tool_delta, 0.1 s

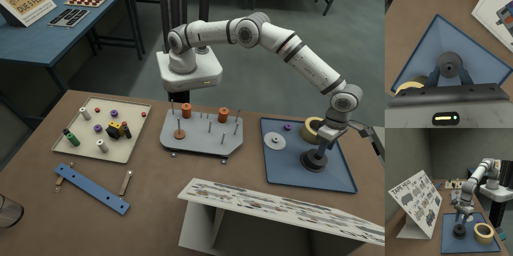R 513 620 376, 15 96 -25, -84 0 -54, 44. Base. Camera 721, 1 79 61, 100 -2 0

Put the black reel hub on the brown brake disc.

R499500502500500500500 B500500500
